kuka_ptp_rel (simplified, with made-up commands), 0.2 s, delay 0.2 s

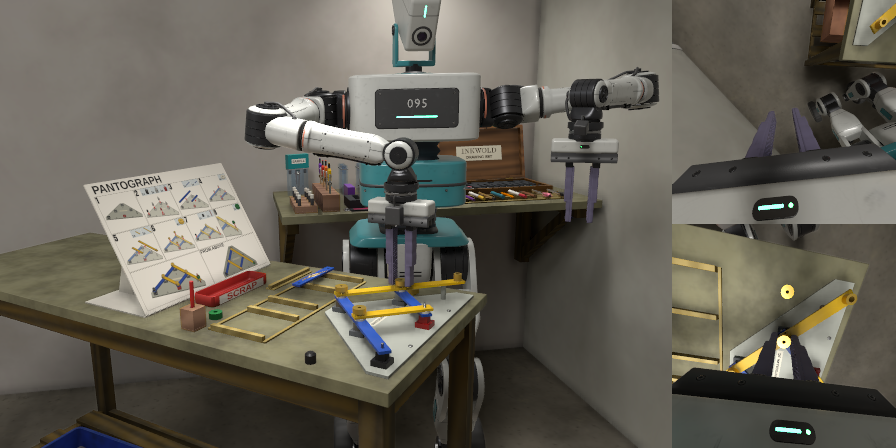R joints 86 23 -99 97 -95 80 -77, 442 -65 60, 1 0 -100, 47 88 1, 24. L joints 117 76 -114 125 -83 89 29, 351 328 168, 0 0 -100, -32 -95 0, 31. Torso joints 321. Base. Camera 1601 -176 435, -98 -2 -22, -1 100 -2

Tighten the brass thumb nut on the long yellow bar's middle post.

R: PTP_REL {A1 -0.33, A2 0.22, A3 0.41, A4 0.17, A5 -0.31, A6 0.13, A7 9.68}
R: GRIP(0.0)
